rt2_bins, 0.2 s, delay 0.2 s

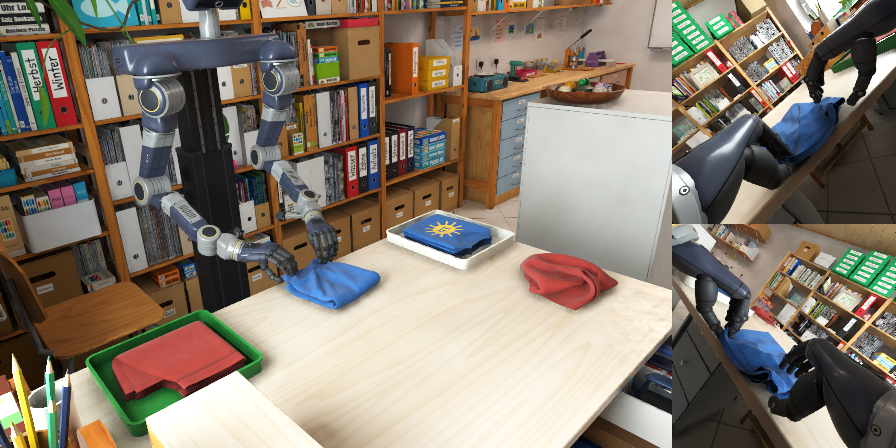R 441 -97 36, 49 33 -81, 66 46 59, 44, tips 15 17 124, 21 76 126, 4 76 125, -13 76 122, -28 77 109. L 432 44 25, 49 -23 -84, -76 36 -54, 0, tips 14 -33 124, 20 -48 125, 4 -47 125, -13 -47 122, -28 -49 109. Base. Camera 1509 -846 717, -69 61 -38, 68 73 -5

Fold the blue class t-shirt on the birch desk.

0 128 129 127 127 128 128 174 128 130 128 128 126 128 128 126 128 128 125 128 128 126 128 128 128 128 128 128 128 255 128 128 128 128 128 128 128 128 128 128 128 128 128 128 128 128 128 128
